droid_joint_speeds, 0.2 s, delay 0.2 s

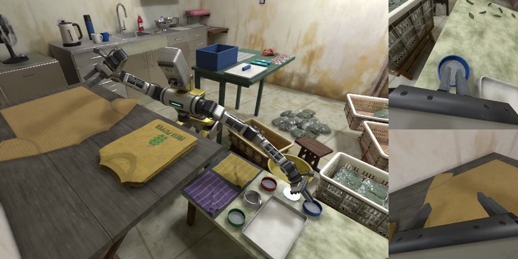R joints 130 33 -77 87 60 -106 -120, 514 -226 641, 81 -35 -46, -39 -92 1, 110. L joints -33 57 50 47 36 -37 -144, 105 893 66, 8 73 -67, 99 -10 0, 13. Torso joints 6. Base. Camera 1018 773 1003, -68 -47 -56, -56 83 -2

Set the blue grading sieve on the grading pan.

[0.00, 0.00, 0.00, 0.00, 0.00, 0.00, 0.00, 0.00, 0.10, -0.06, -0.10, -0.19, -0.21, 0.83, -0.08, 0.52, 0.000, 0.000, 0.000, 0.00]
